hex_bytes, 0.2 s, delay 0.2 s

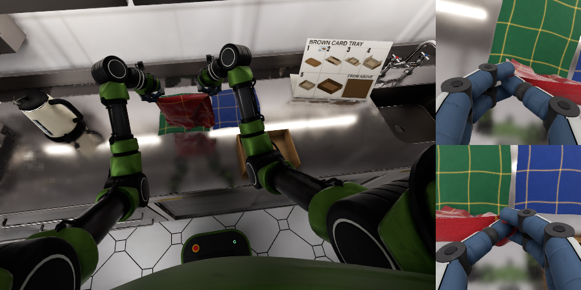R -33 595 576, -7 93 36, 98 0 19, 0, tips 0 -4 145, 12 0 146, -12 4 147. L -251 595 544, -8 93 36, 97 -1 23, 0, tips 0 1 143, 12 -2 147, -12 0 145. Base. Camera 873, 0 88 48, 100 0 0

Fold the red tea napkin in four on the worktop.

8848097C87E5835819FEE8008008008008008008008008008848097C07EA843812FFF800800800800800800800800800800800800
